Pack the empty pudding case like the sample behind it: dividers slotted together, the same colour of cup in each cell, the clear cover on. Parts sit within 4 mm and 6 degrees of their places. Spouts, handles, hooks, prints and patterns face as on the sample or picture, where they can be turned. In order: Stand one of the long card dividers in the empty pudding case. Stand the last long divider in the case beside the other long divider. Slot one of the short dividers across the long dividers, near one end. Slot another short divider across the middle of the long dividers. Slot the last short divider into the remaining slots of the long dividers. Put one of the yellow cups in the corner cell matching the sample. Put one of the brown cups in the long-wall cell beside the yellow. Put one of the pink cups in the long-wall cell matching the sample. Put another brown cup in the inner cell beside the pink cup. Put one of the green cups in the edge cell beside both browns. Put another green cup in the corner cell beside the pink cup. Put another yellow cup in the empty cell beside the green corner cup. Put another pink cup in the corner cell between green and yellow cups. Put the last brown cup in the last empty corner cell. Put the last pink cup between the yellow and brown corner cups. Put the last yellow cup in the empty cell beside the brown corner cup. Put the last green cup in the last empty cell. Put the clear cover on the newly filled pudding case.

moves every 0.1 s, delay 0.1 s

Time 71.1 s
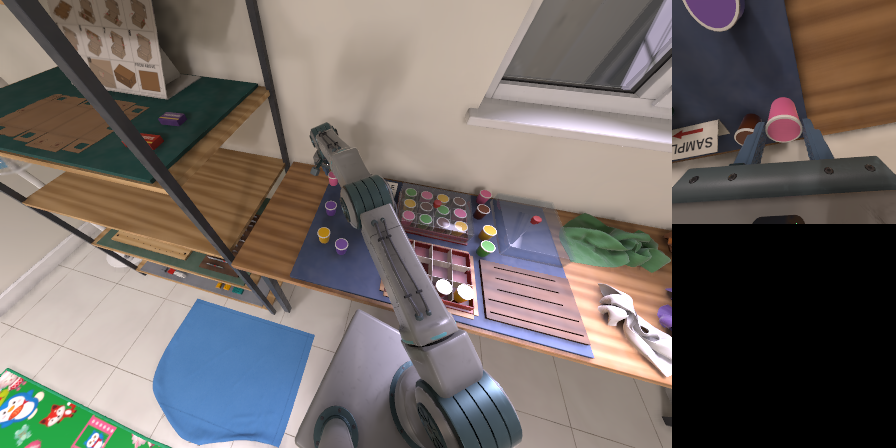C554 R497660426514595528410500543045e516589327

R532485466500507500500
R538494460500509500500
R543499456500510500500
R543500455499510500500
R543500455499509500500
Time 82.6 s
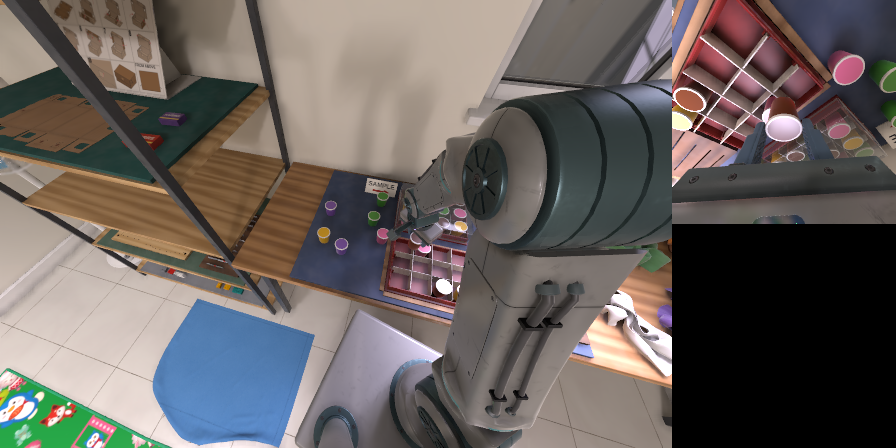C554 R564651340525595517445499584044e537527276

R512515477
R505517489
R502512497500501500500
R501505500
hold
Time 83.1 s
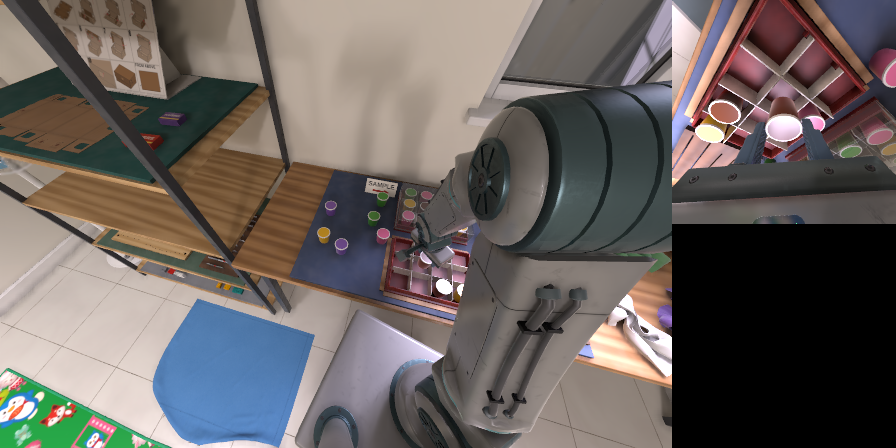C554 R570658329527595515450500587044e537527276

hold
hold
hold
R500505500
R500512500
R500520500
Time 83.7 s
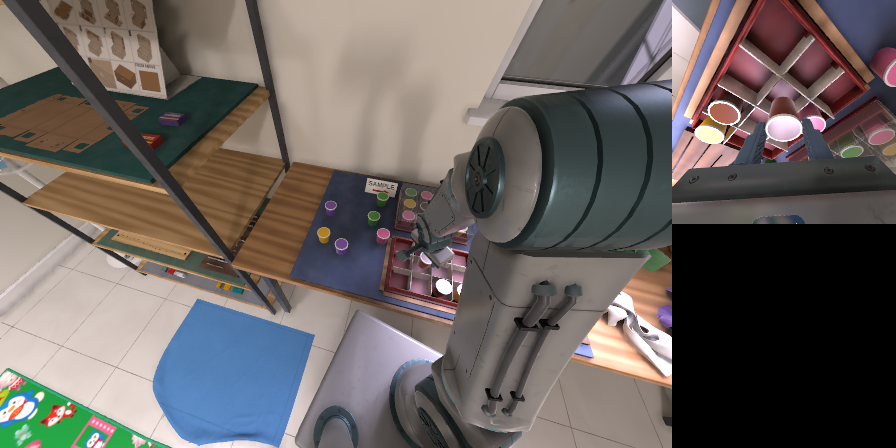C554 R570659330527595515450500587044e537528277

R500524500
R500521499
R500514499
R500506500
hold
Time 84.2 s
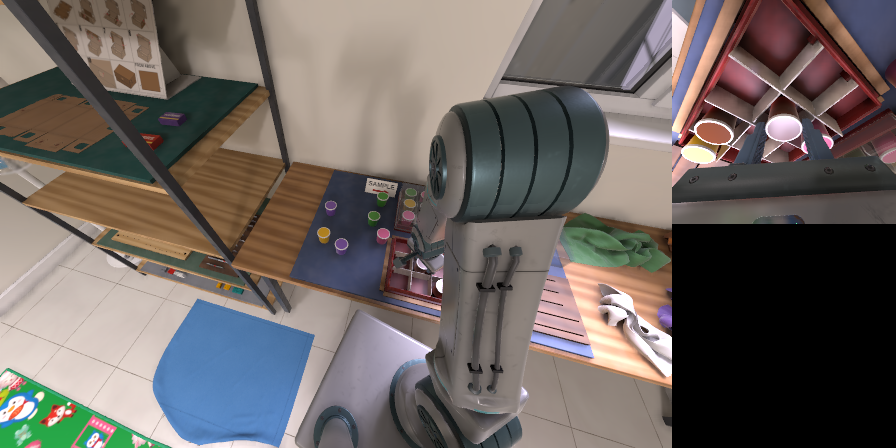C554 R570668329527595515450500587044e533533287

R500500500
hold
hold
R500500500500500500508
hold
hold
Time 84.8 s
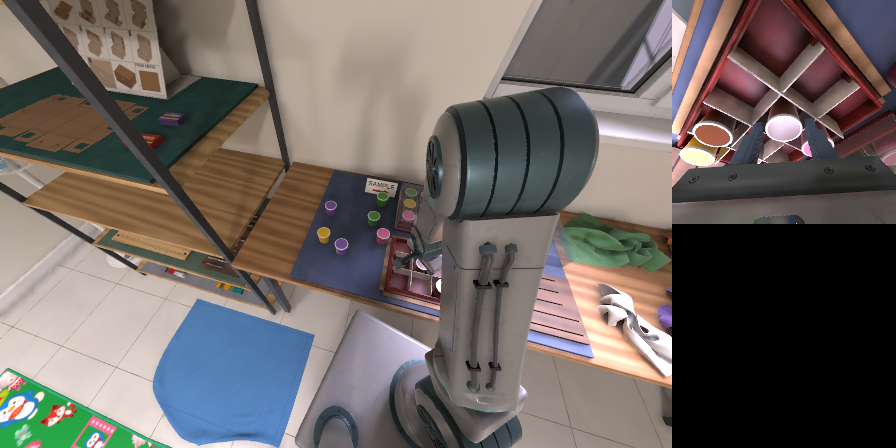C554 R570669330527595515450500587053e533533288

hold
R500496500
R500489500
R498482503
R494479508499499501500
R487483519498499503509
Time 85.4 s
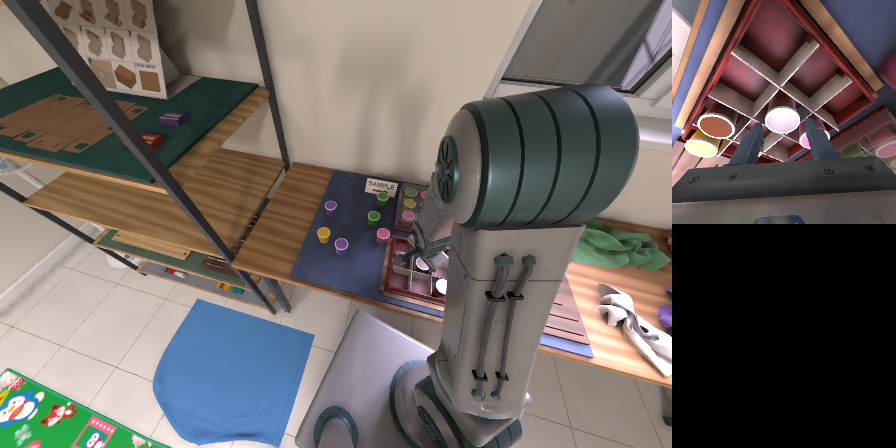C554 R569664330527595515450500587053e534531284

R479490533497498505500
R472497543496498507500
R469500547496498507500
R468500547496498508500
R468500546496497508500
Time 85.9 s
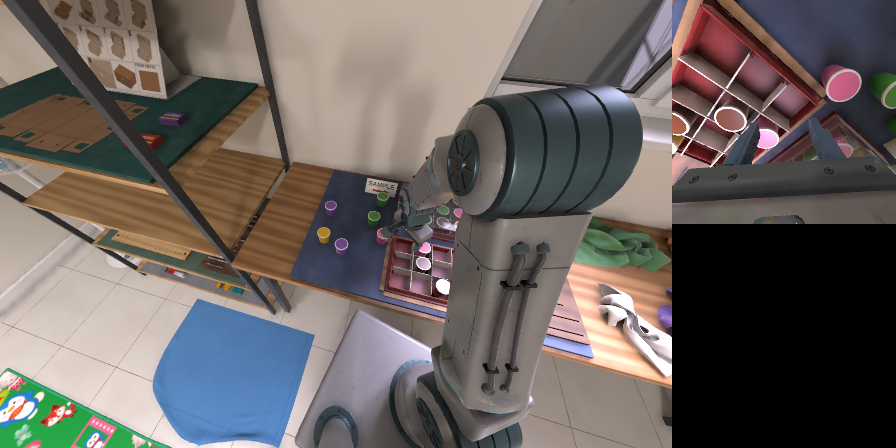C554 R557660348517598510448501585062e538532287

R468501547496497508500
R469501547496498507500
R469501546496498507500
R470502544496497507500
R475505536497498506500
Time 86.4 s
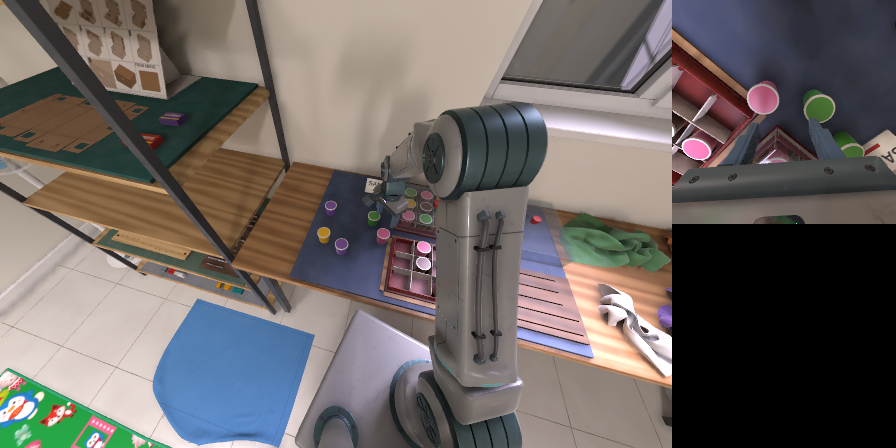C554 R541661371505600502444501583062e539542302

R484509524498499503500
R492509512
R498505504500499501500
hold
hold
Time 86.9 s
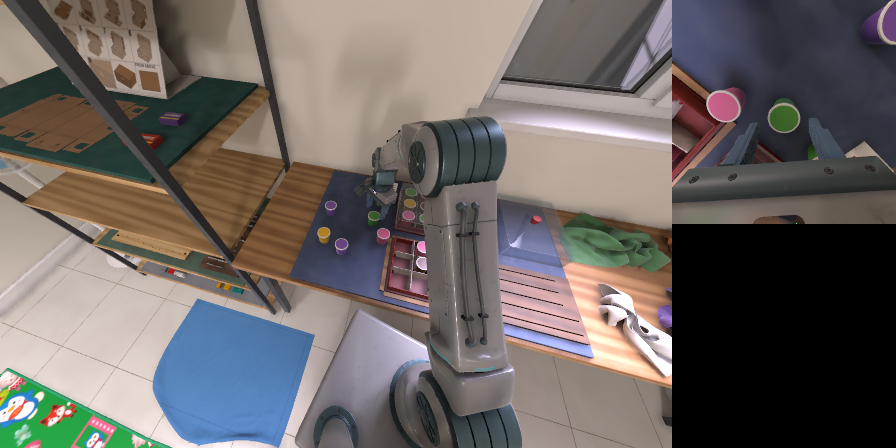C554 R535664380500600499443501582062e538550311

hold
R498507499
R497515499
R497520499
R498518499
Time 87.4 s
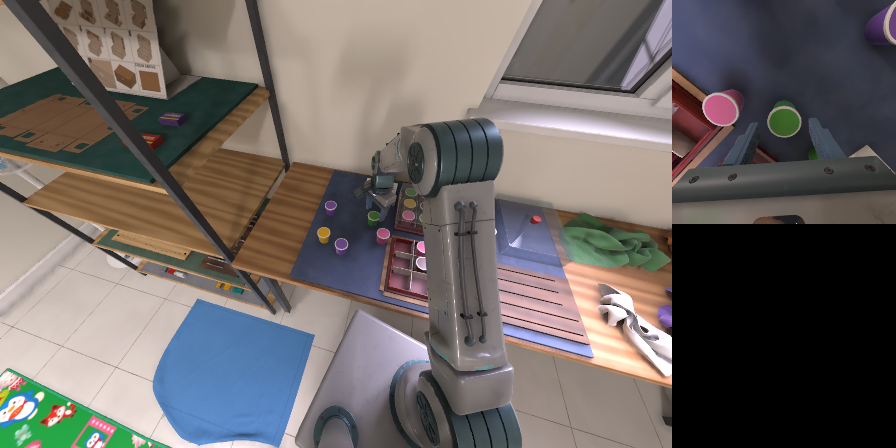C554 R535667380500600500442500582062e538551312

R500511499
hold
R500500500
R500500500500500500481
hold
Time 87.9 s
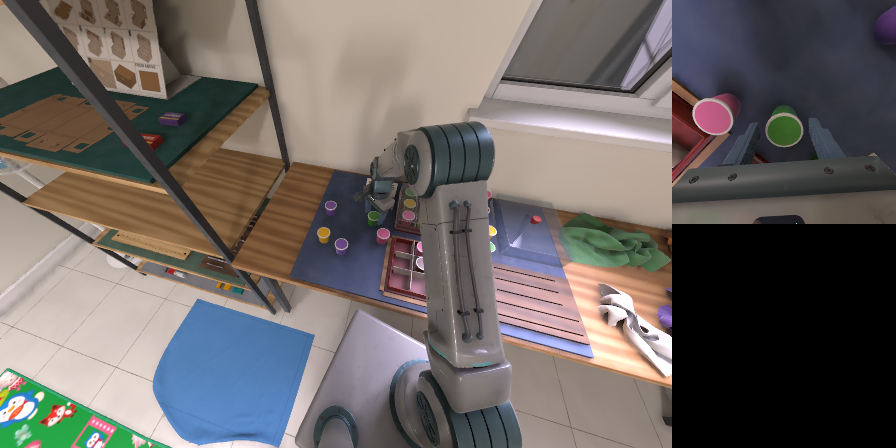C554 R534671379500600500442500582062e538554314

hold
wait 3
R500491500
R500481499
R501466498
R503459493500501500500
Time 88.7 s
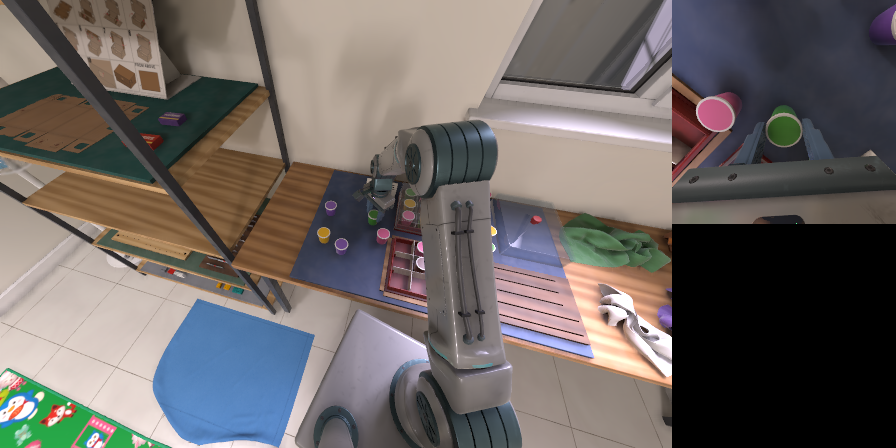C554 R534668379500600500442500582045e538552312

R510465480
R517478464500502500500
R523490452500502500500
R525496447500502500500
R526500444500502500500
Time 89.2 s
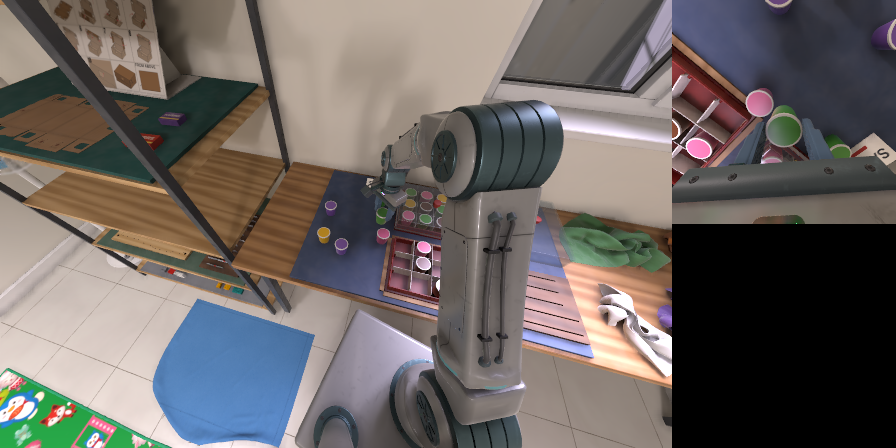C554 R540654367500600500444500583045e541539299

R527500444500502500500
R526500444499502500500
R526499444499502500500
R526500444499502500500
R526500445500502500500
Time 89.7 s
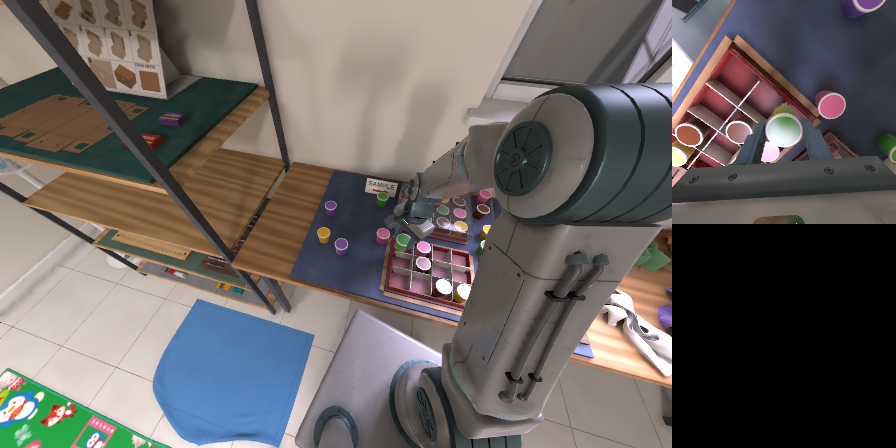C554 R553654339500600500447500585045e547529282

R525502448500503500500
R522504453
R515509467
R508512483
R503510495499501499500
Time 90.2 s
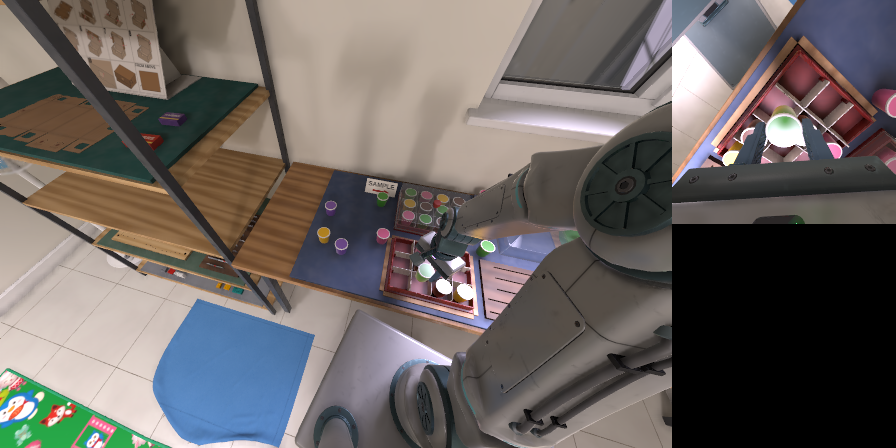C554 R564656316499600501450499586045e552524268

hold
hold
hold
hold
hold
R499506500
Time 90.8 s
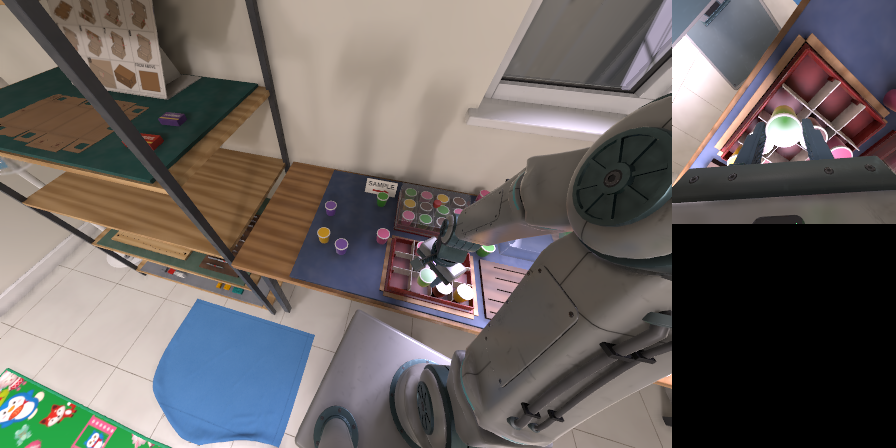C554 R565658314500600500451500587045e552524270

R499513500
R499520500
R500523500
R501520499
R501514500
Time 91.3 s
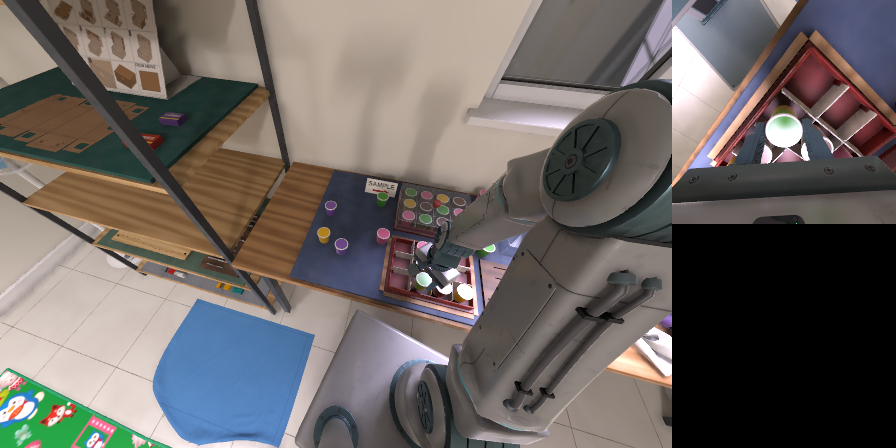C554 R565667314500600500450500587045e553527278

R500506500
hold
hold
R500500500500499500508
hold
R500500500500500500500
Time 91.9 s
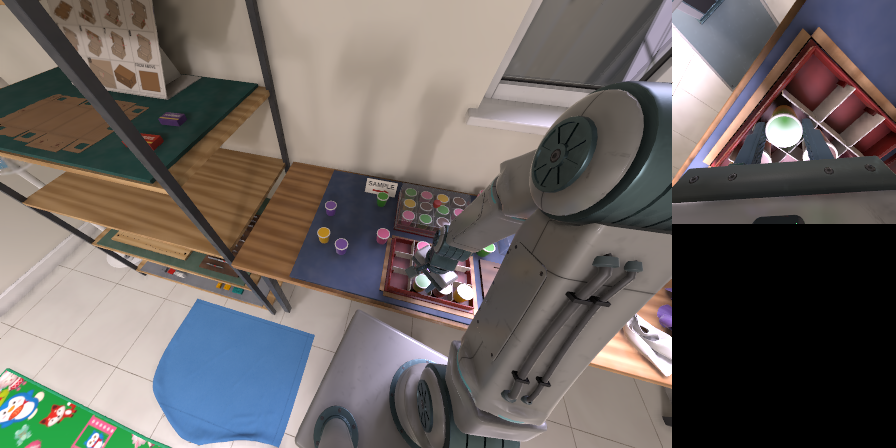C554 R565669314500600500450500587053e554529282

hold
R500496500
R500488500
R499480505
R497478514
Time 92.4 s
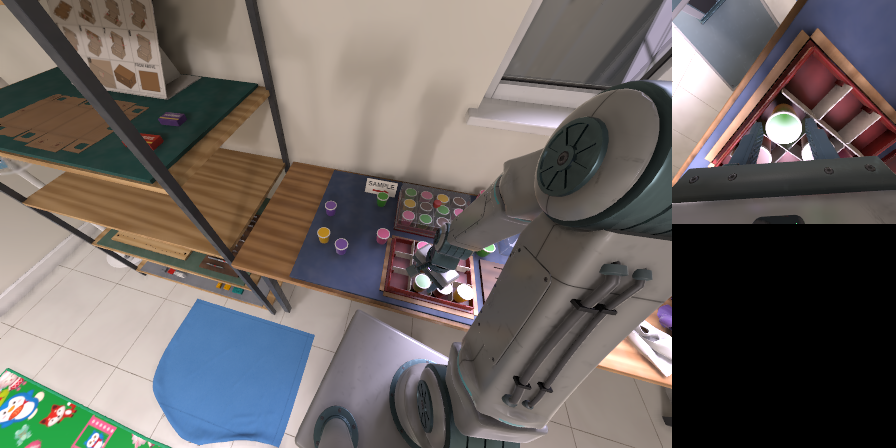C554 R565666314500600500450500587053e554528280

R494483529500500500509
R491491545
R489497556
R488500561
R488500560
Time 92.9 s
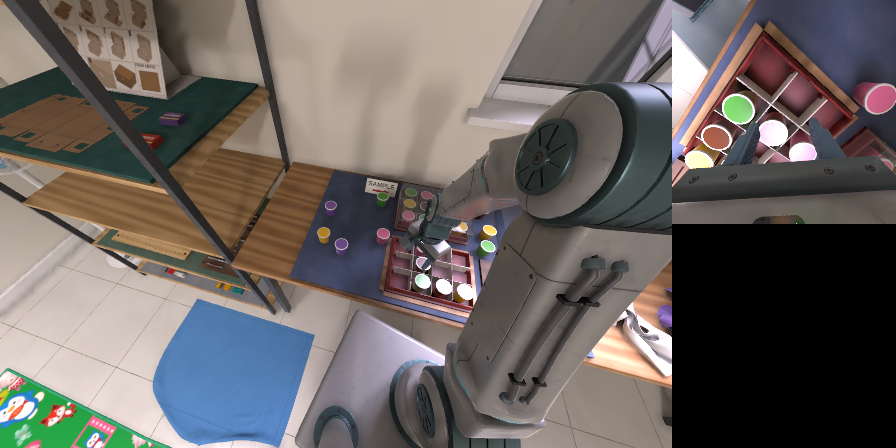C554 R561660333500600500450501587062e550529282

R488500560
R488500560
R488500560
R488500560
R489500560
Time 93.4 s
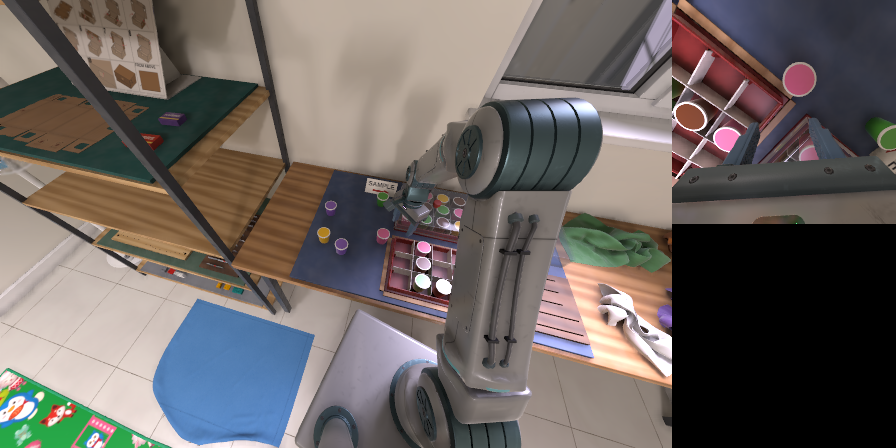C554 R555660363500600499450501587062e547539299

R488500560
R488500560
R488500559
R489501558
R491504549
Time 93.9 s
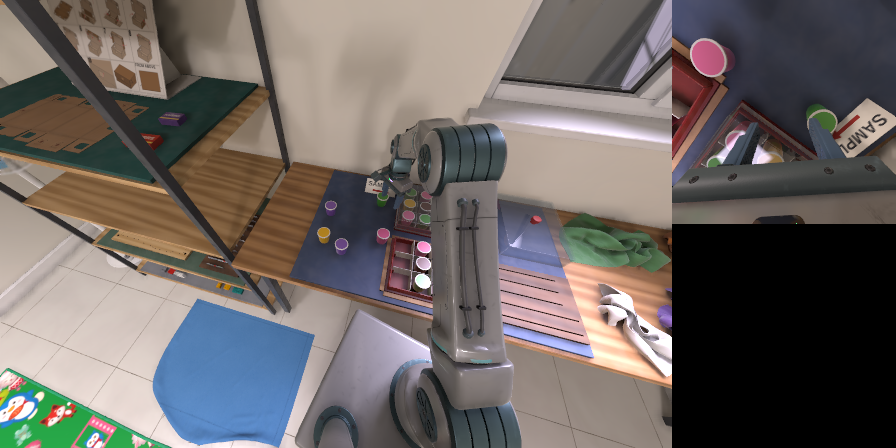C554 R549661393500600499450501587062e544555316

R494508533
R497509517
hold
R500501502
hold
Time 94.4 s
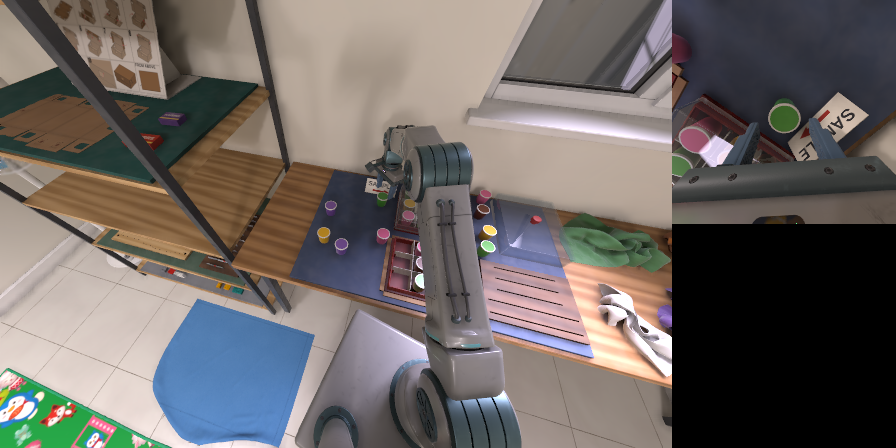C554 R546664405500600499451501587062e543569325

hold
R499507500
R498515499
R498520499
R499518500
R499511500
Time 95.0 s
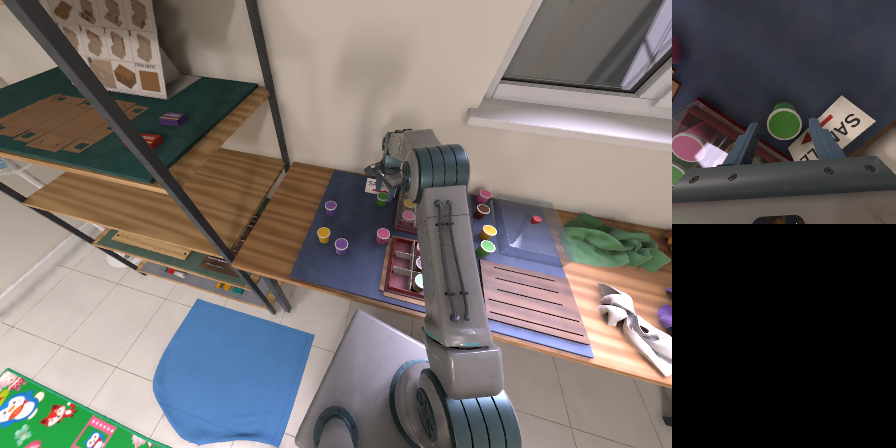C554 R546668405500600500451500587062e543571326

hold
hold
R501499500500500500481
hold
hold
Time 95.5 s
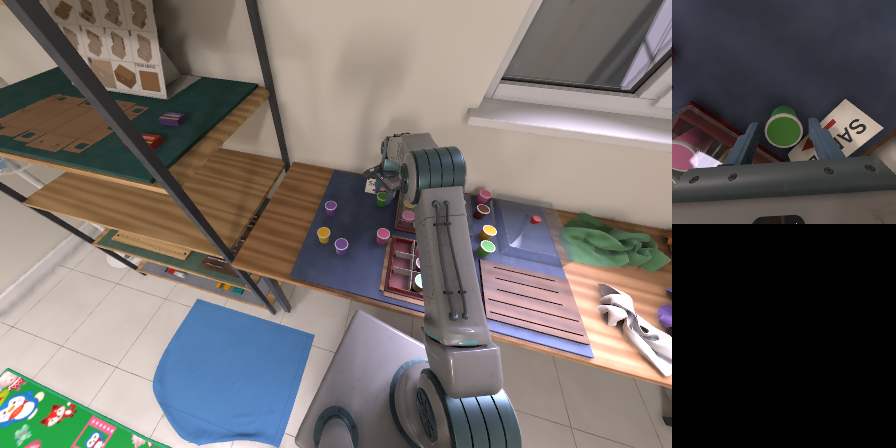C554 R546671405500600500451500587048e543572327

hold
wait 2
R500493500
R500484499
R500468497
R501458492
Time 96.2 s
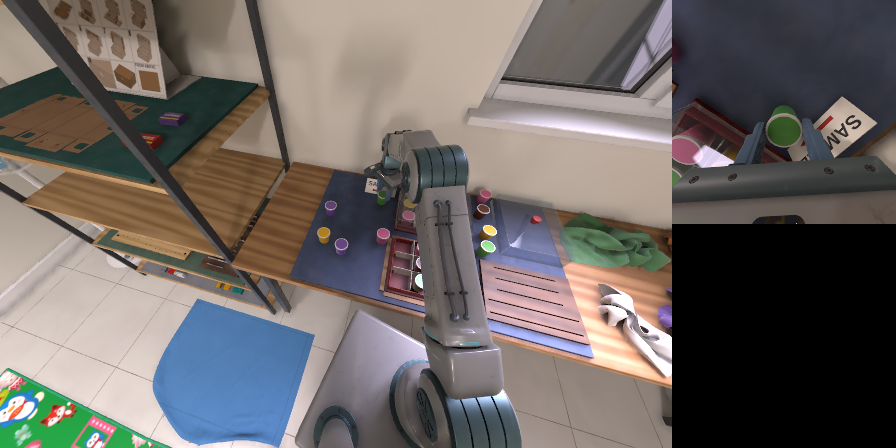C554 R546667405500600500451500587045e543571326

R504458484
R506468473
R509482461
R510492453
R512499447
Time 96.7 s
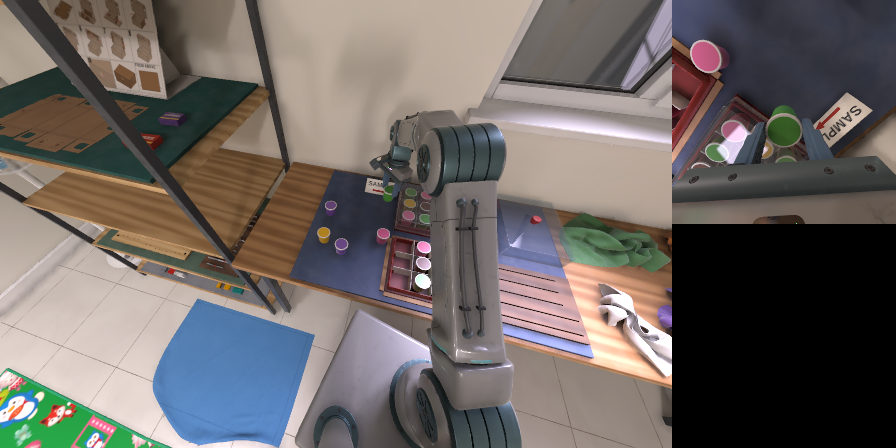C554 R548652392500600500450500587045e544555315

R512500446
R512500445
R512499446
R512500446
R511501448
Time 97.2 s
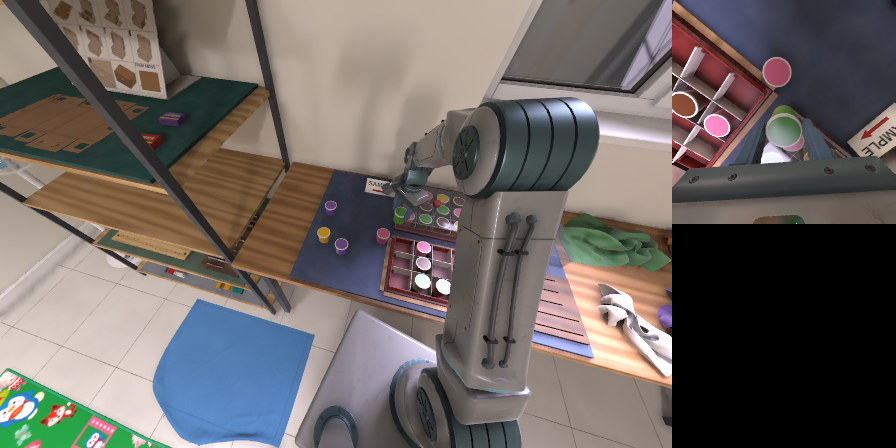C554 R554652366500600500450500587045e546539299

R509506455
R507511466
R504516481
R502517492
R501511498
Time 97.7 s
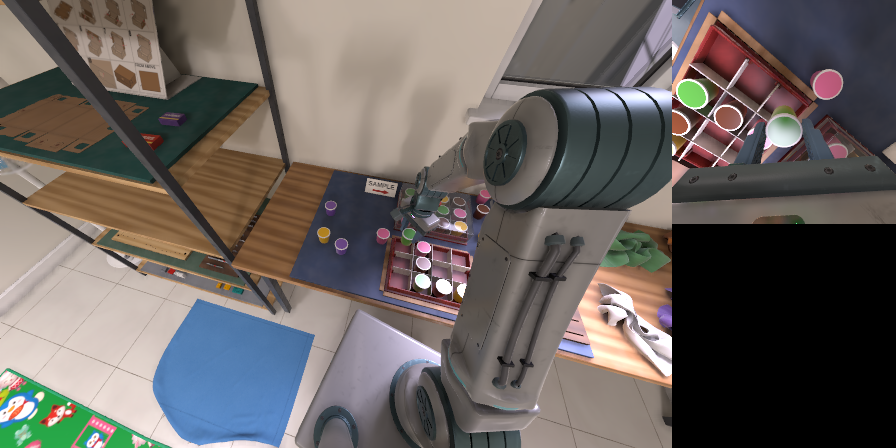C554 R558657349500600500450500587045e548533289

hold
R500499500
hold
hold
R500506500
R499513499
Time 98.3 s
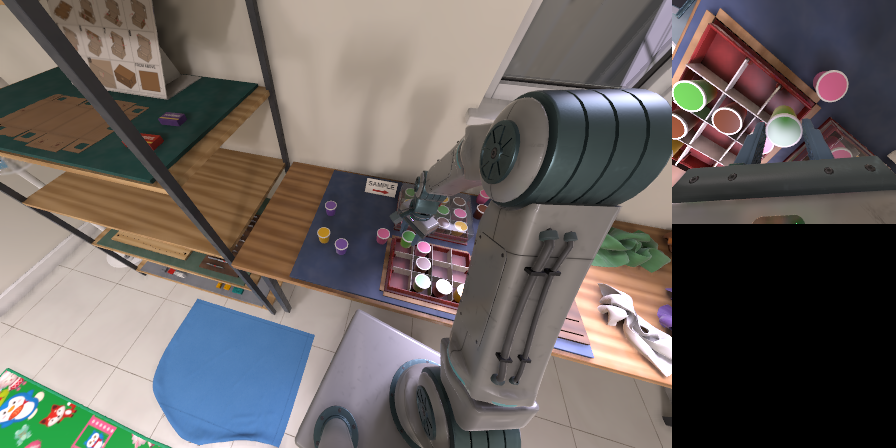C554 R558659348500600500450500587045e548534291

R499521499
R500523499
R500520500
R500514500
R500507500
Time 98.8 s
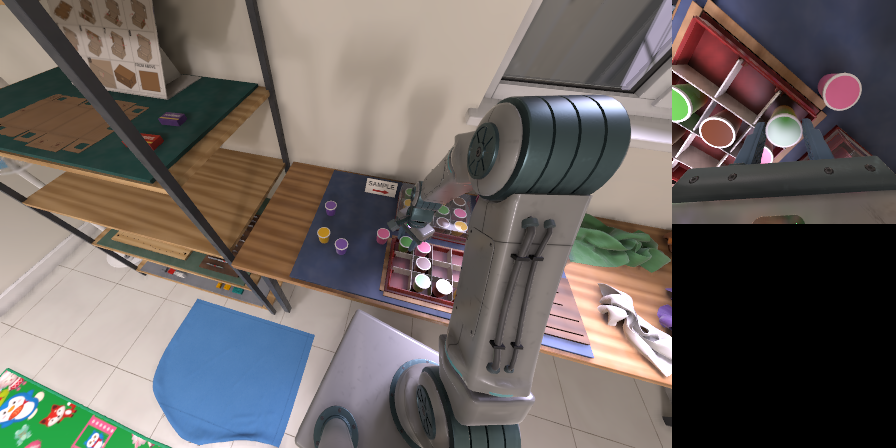C554 R558668348500600500450500587045e549538297

hold
hold
R501501500500500500508
hold
hold
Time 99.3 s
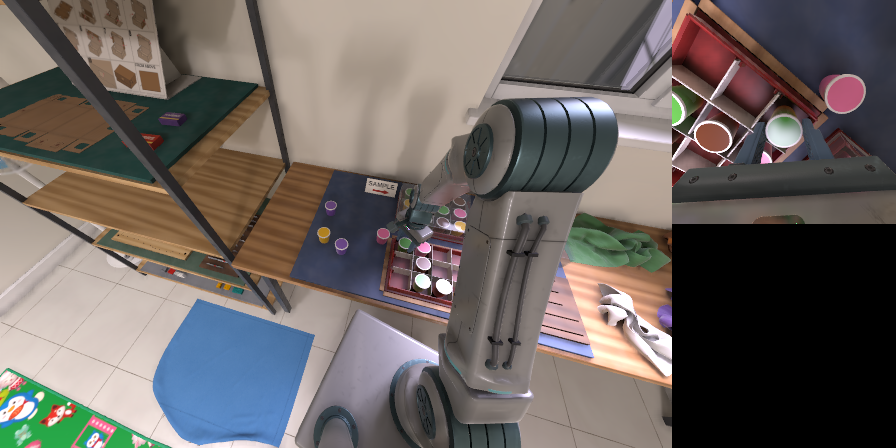C554 R558669348500600500450500587046e549538298

hold
R500495500
R500489500
R496483500
R490480501500498500500
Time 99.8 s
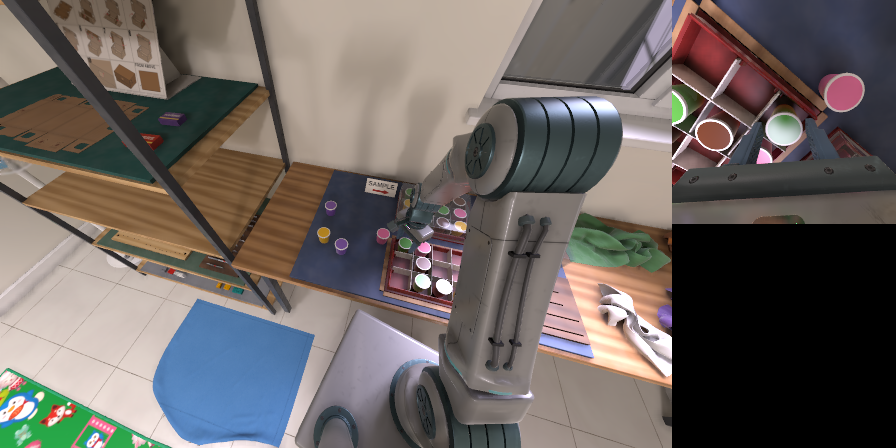C554 R558668348500600500450500587053e549538297

R478482504500496500509
R463489507500493500500
R451496509500491500500
R446499510500490500500
R445500510500490500500
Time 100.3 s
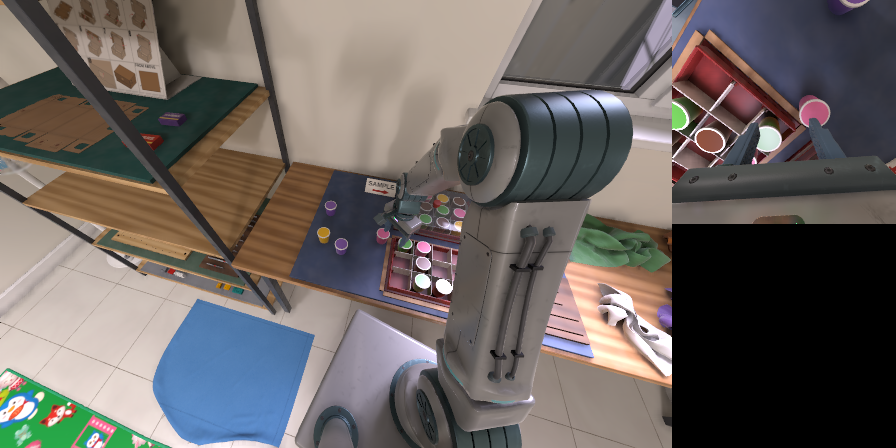C554 R545661350500600500443500582062e543535293

R445500510500490501500
R445500510500491501500
R446500510500491500500
R445500510500490500500
R445500510500490500500
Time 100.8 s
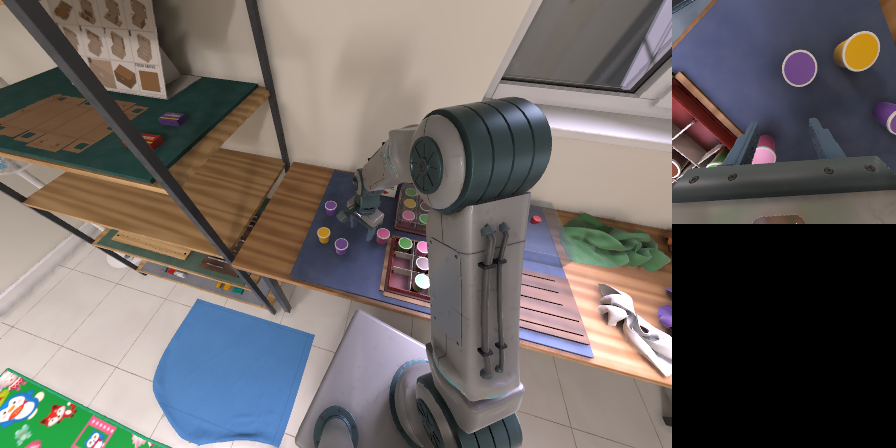C554 R517661355500600500430500572062e531539296

R447500510500490501500
R448501509500491500500
R458504508500492500500
R471507505
R487507503501497501500
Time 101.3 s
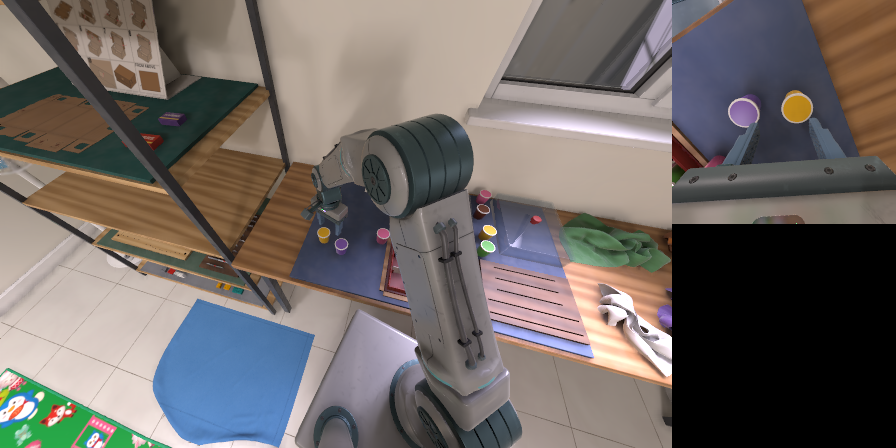C554 R492662360501600499420501560062e520545300

hold
R500501500
hold
hold
R499508500
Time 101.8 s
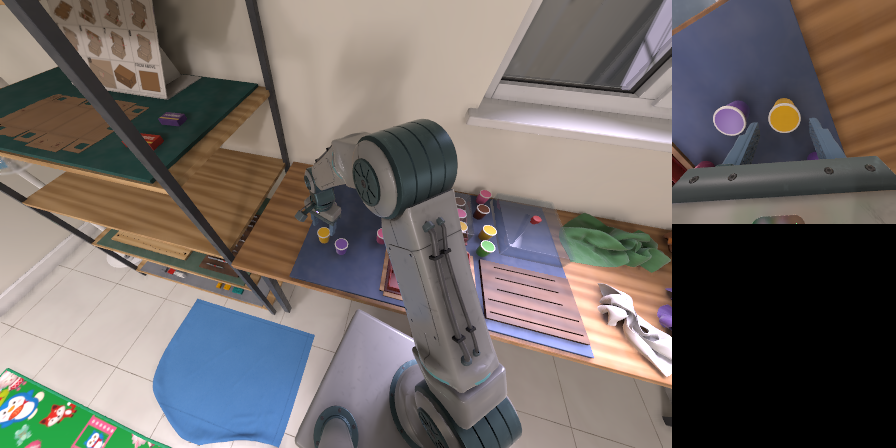C554 R488664360500600500418500557062e518547301

R498515499
R498520499
R499517499
R500511499
hold
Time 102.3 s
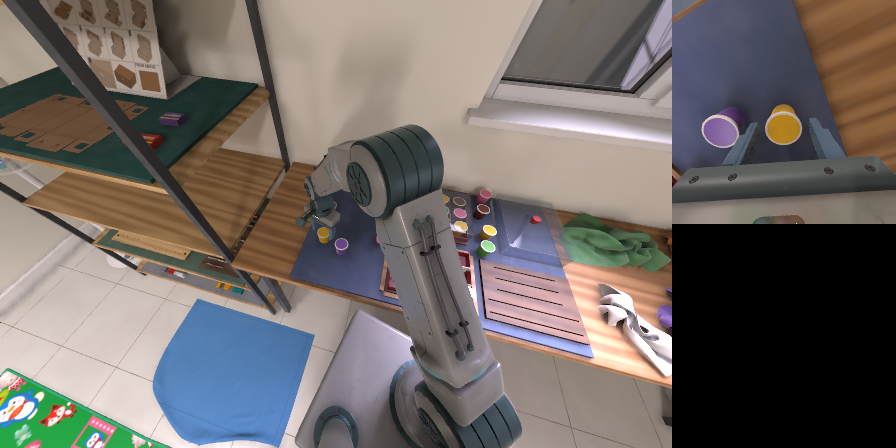C554 R488671360500600500418500557062e517550303

hold
R501500500500500500481
hold
hold
hold
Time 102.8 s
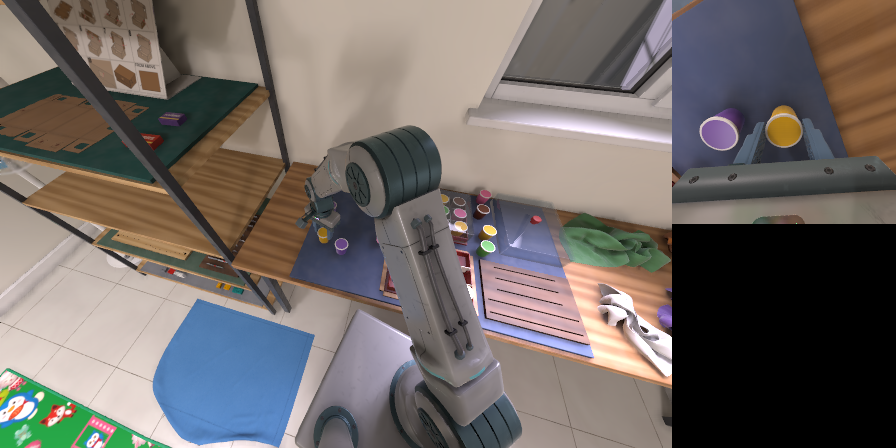C554 R488671360500600500418500557045e516551304

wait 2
R500491500
R500482500
R501470500
R506466498500501500500
R519470492500503500500
R534481485499505500500
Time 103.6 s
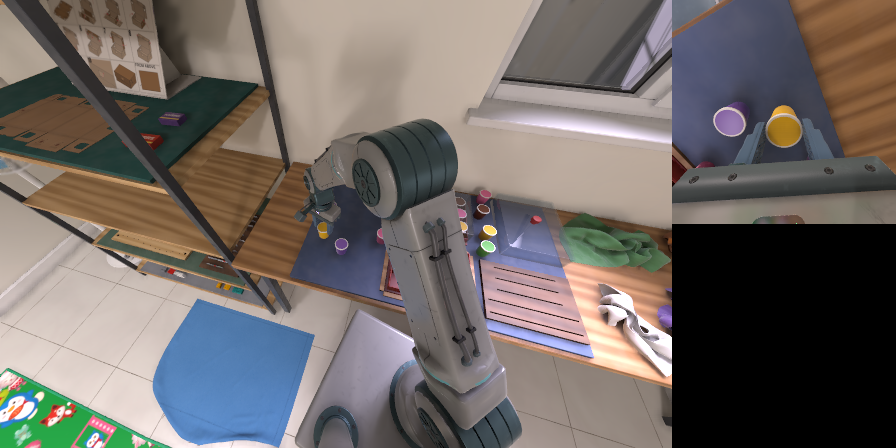C554 R488661360500600500418500558045e519546299

R546491481499506500500
R553497479500507500500
R556500477500508500500
R556500476500508500500
R555500477500508500500
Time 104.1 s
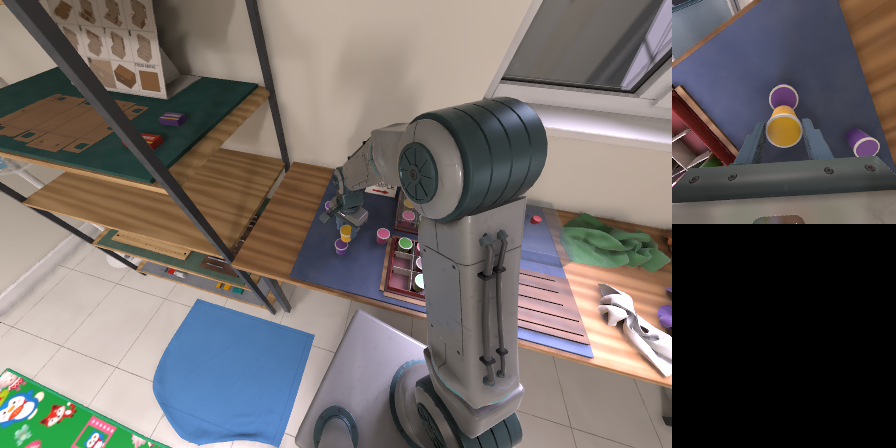C554 R510656351500600500425500566045e530536291

R554500477500507499500
R555499478500507499500
R555499478499507500500
R554500478499507500500
R551501479500507500500
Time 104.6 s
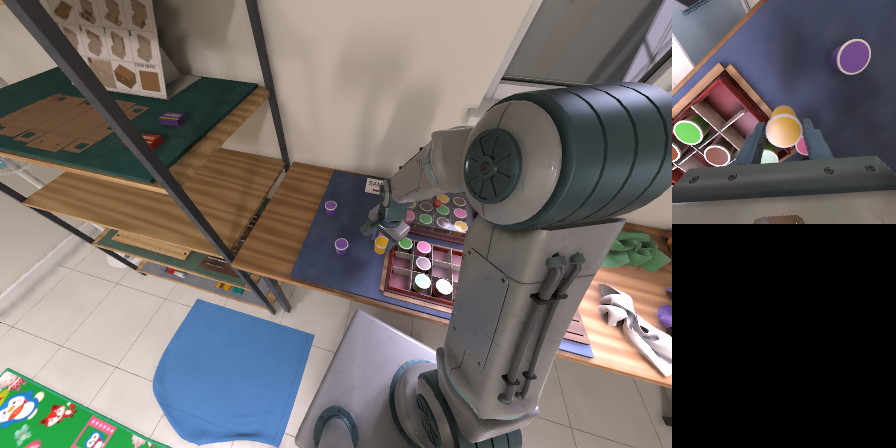C554 R538656340500600500434500575045e542530283

R537504484500505499500
R523507490500503499500
R510507496
R503503499500501500500
hold
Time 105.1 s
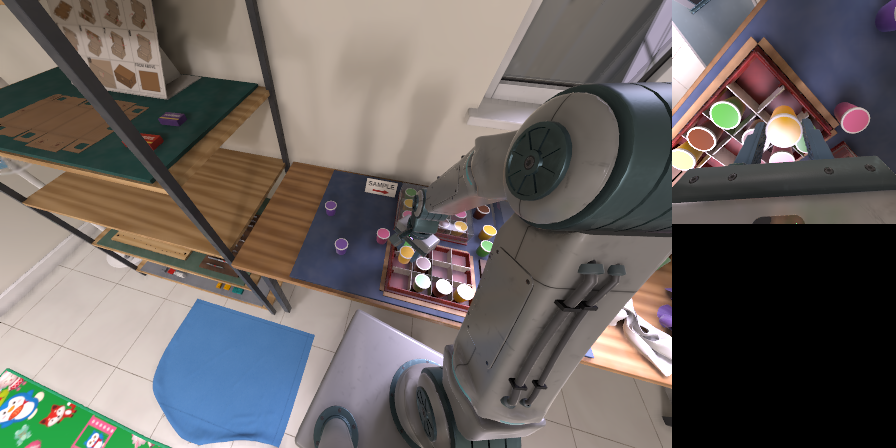C554 R554659333500600500440500580045e548529281

hold
hold
hold
R500506500
R500512500
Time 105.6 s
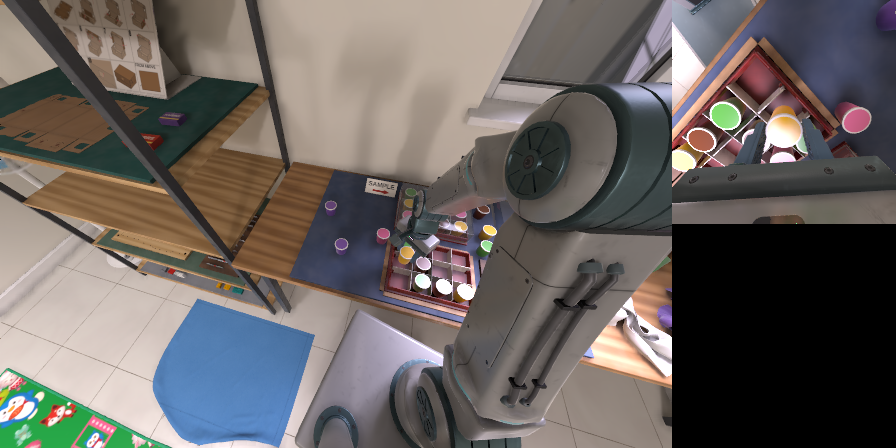C554 R554659333500600500440500580045e548529281

R500520500
R501523500
R501521500
R500514500
R500506500
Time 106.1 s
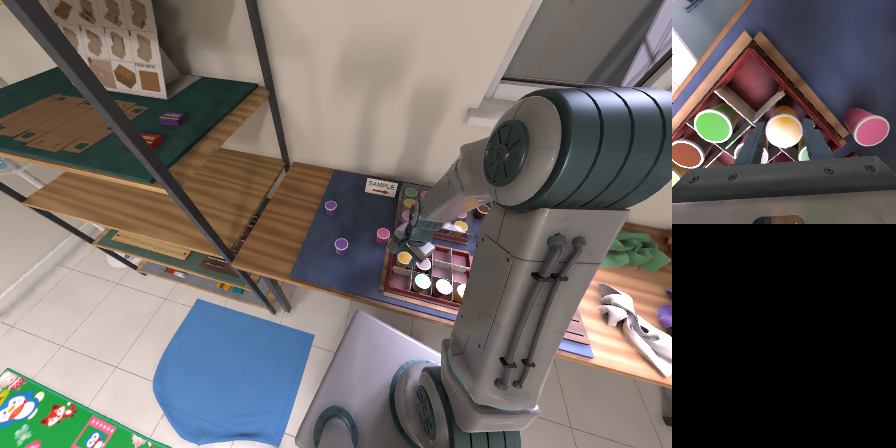C554 R554668333500600500440500580045e548533289

R500502499
R500501500
hold
hold
R500501500500500500508
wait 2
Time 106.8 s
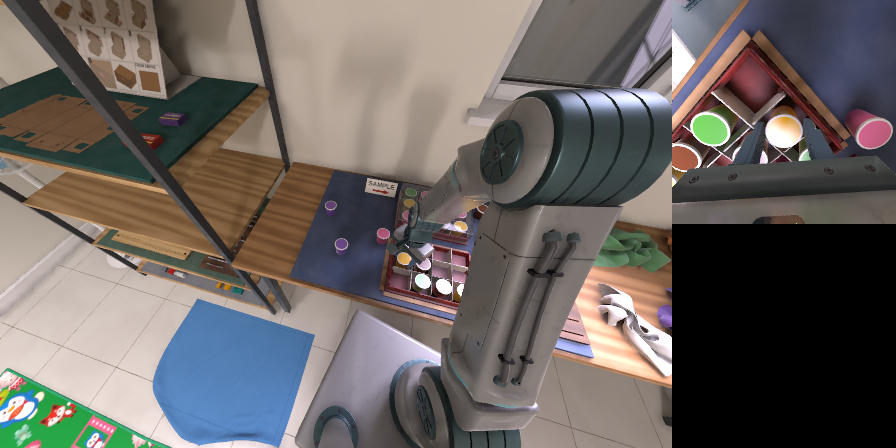C554 R554669333500600500440500580053e548534291

hold
R500495500
R500488500
R498482504500501500500
R495479510500503500500
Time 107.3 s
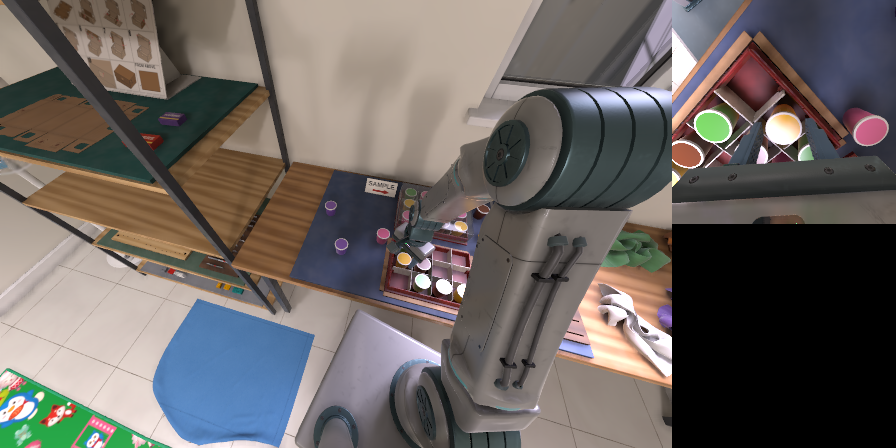C554 R554667333500600500440500580053e548533289

R489483523500507500509
R482490538500512500500
R478497548499515500500
R477501551499516500500
R481504542500514500500
